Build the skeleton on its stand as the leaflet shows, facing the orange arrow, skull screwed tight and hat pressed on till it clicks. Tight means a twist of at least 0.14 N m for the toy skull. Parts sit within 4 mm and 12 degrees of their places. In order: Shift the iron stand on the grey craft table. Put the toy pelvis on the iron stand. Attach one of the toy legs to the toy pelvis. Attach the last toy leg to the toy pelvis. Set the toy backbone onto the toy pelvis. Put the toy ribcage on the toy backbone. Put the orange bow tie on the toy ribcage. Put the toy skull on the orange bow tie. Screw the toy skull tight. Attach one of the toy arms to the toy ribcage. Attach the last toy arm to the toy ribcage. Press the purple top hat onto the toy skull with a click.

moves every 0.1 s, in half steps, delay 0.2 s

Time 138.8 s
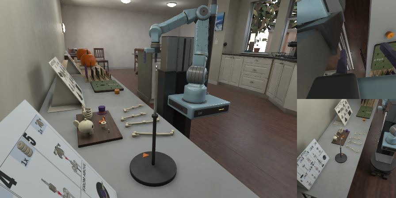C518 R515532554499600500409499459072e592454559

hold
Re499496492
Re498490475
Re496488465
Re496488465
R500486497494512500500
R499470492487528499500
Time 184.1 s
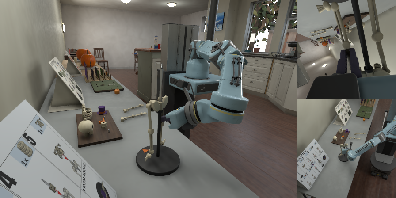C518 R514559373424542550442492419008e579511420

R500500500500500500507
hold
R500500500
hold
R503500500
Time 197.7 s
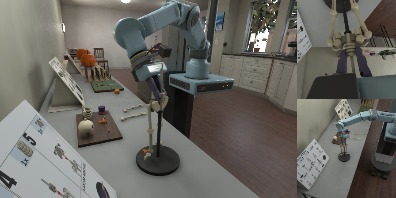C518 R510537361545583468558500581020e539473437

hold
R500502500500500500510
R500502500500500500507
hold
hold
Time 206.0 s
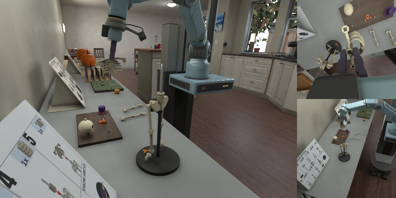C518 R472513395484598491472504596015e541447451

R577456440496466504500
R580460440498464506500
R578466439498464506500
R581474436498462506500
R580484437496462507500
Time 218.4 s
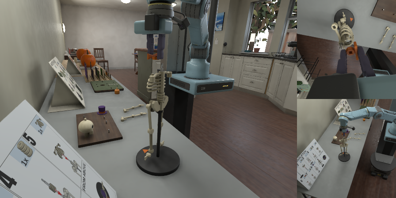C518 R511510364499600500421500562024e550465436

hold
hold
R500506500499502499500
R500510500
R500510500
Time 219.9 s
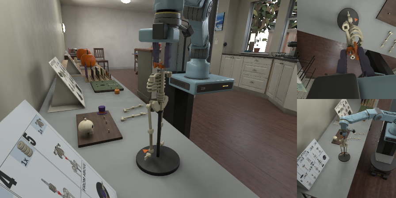C518 R513516362500600499419501559024e550465435

R500508500
R500506500
hold
R500502500
hold
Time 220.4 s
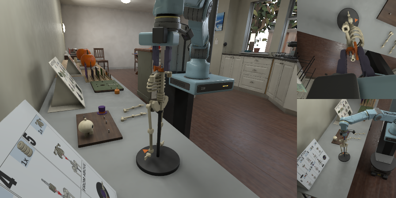C518 R513518362500600499419501559024e551465435

hold
R500502500500500500510
R500502500500500500507
hold
hold
R501498499
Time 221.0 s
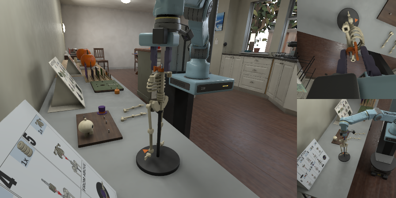C518 R513518362500600499419501559031e551465435

R503494497
R503484497
R501468499
R497448503499504501500
R492430506495514503500
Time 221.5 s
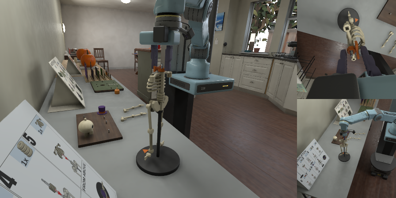C518 R513516362500600499419501559031e551466435

R478416513492522506500
R463414523491526508500
R445420534489526506500
R432434544489524506500
R421454547490522505500
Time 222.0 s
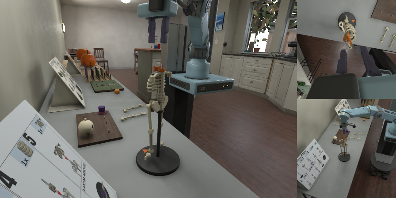C518 R509498365495600494428501570031e550459439

R415472550492518503500
R411492549493514502500
R407512548495510503500
R412534539497506503500
R417550533497506500500
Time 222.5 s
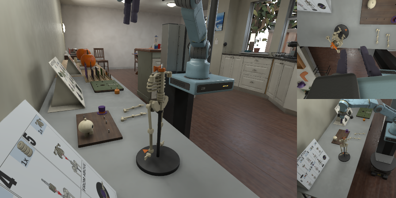C518 R487486378490599487443505582031e542451448

R425566527497504500531
R432578520
R444586512
R451592507
R458596505499502501500
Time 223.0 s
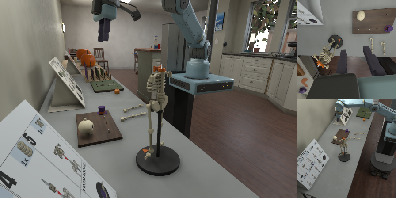C518 R466501387488598485446506584042e530457451

R462598501499504501500
R467600498499506501500
R470602498496508502500
R476602497496508502500
R480604498496510502500
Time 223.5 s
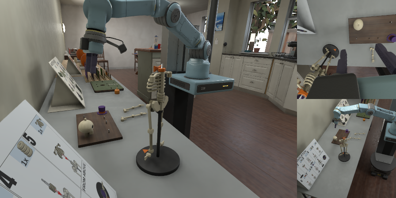C518 R454528387487598485448507585062e521471450

R480602498493510502500
R480604504492512503500
R482590505493512502500
R489570504496510502500
R493542502496506502500
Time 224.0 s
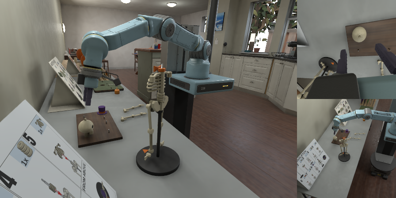C518 R448556387484597481456511589062e516485448

R496516502
R499502501
hold
hold
hold
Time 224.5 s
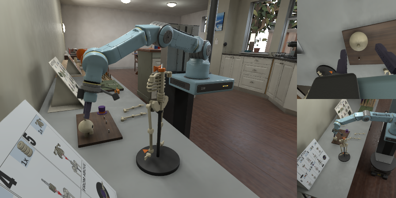C518 R446566388482596479460513591062e515491448

R499518499
R498536496
R497544495
R496538496
R496534499
R497528500
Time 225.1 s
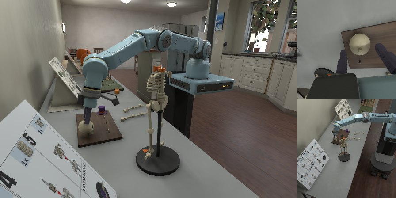C518 R446572387482596479460513591062e514497448

R497518503
R496510504
hold
hold
R500500500500500500460
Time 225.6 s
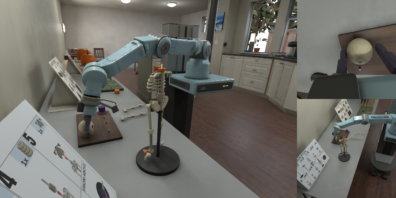C518 R445579388482596479460513591062e513503448

R500500500500500500460
R500500500500500500460
R500500500500500500460
R501500499500500500490
R501500499500500500490
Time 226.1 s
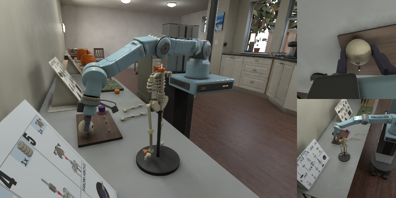C518 R445579388482596479460513591050e513503448

R501498499500500500490
R501492499
R501482499
R501468499
R500460500
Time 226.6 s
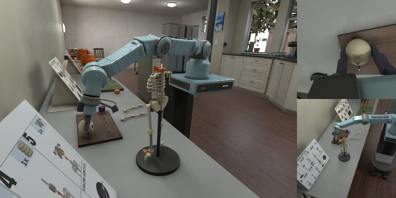C518 R445578388482596479460512591049e513502448

R500472500
hold
hold
hold
R503474500503486500500
R510446498508472499500
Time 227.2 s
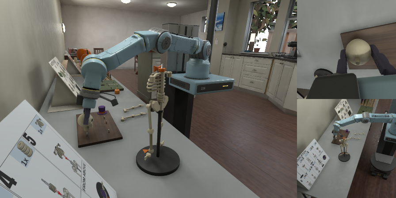C518 R445572388482596479460513591049e513497448

R521422497511460499500
R531412492510452498500
R541408490510452498500
R549412490508452499500
R557414487507454498500
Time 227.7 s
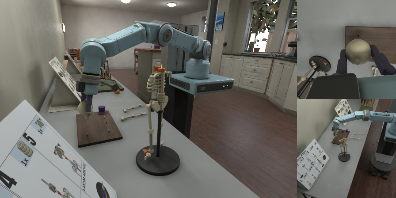C518 R450554387489598481433507574049e516485449

R559416485505458497500
R561422485505460497500
R566424483505460497500
R567426482504462496500
R570428482504462496500
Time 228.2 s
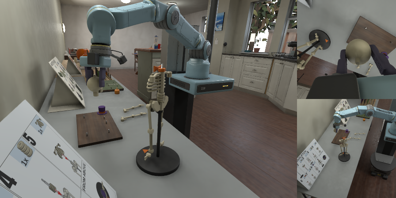C518 R464533383497599484410504544049e522471449

R573432481503458497500
R575436478501456496500
R578438478501452493500
R579442477501446493500
R578450478498444493500
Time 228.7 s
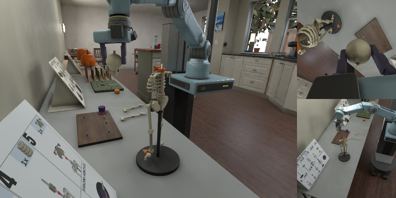C518 R484514378506599488400506507049e531460448

R574458477497444492500
R567468479497442492500
R561480479494442492500
R556492482492444491500
R547498486492446491500
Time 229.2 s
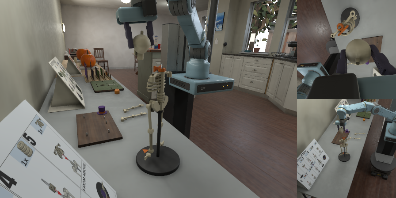C518 R504501372517598493411512456049e537459445

R531506490494456492500
R518508495495470493500
R507504498497484497500
hold
hold
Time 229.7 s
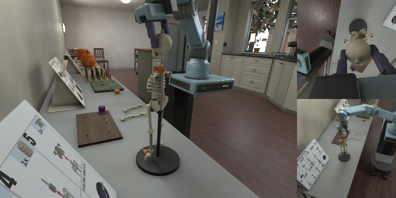C518 R515501368527596496441514421049e539464442

R500500500
hold
R500504500
R500510500499500499500
R500510500
R500506500
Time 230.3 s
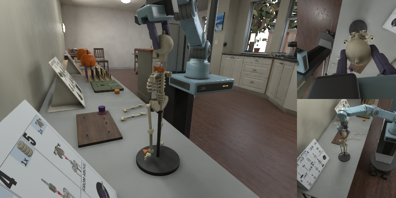C518 R515502368527596497441514420049e539464442

R501506501
R500508500
R500508500
R501508499
R500504500
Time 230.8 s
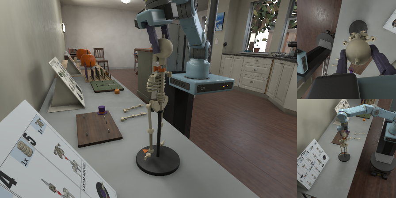C518 R515505368528596496441514420049e538462442

R500504500500500500500
hold
hold
R504504496500530500500
R509502490500562500500
R510502485500580500500e531446519
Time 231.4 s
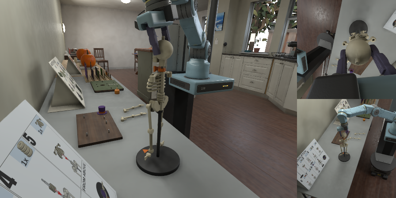C518 R515505368528596496440514422049e538463442

R507502483500584500500
R505502483501586501500
R502502480501590501500
R499502480500590500500
R496502480500592500500
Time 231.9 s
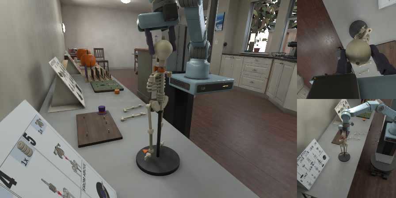C518 R517505364517596477402514485049e546450447

R492502482500590500500
R488502484500592500500
R486502485501594499500
R482502487501596499500
R481502491500598500500
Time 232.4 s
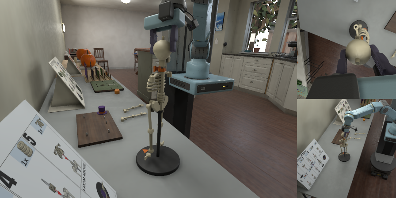C518 R515505359494596471425515564049e558447444

R478502494500600500500
R477502499500602500500
R479502503500596500500
R482502505500580500500
R489502504500552500500
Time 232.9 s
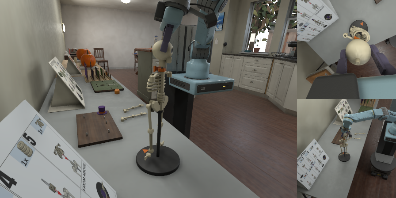C518 R510505357474596487507515599049e565458435

R496502502500522500500
hold
hold
R500504500500500500514
hold
hold
